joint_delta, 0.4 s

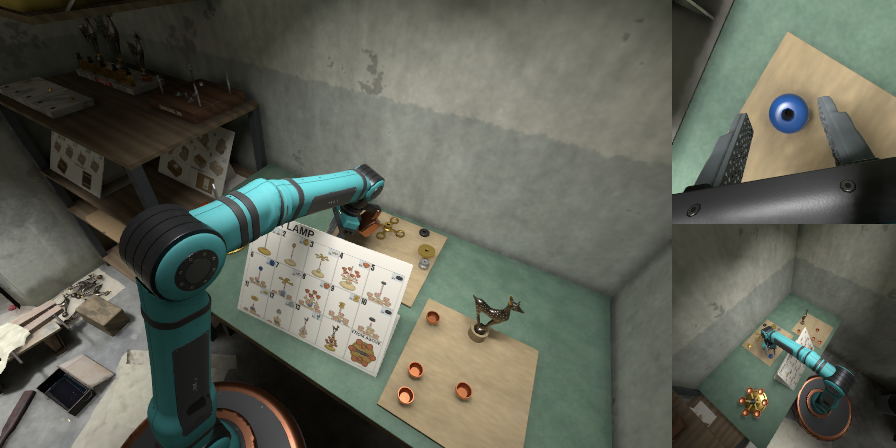R joints 25 9 101 15 88 36, 630 -206 78, -18 37 -91, 90 43 0, 56. Camera -76 -372 805, 72 16 -67, 24 -97 2

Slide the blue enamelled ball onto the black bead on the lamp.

R500502507500487503500
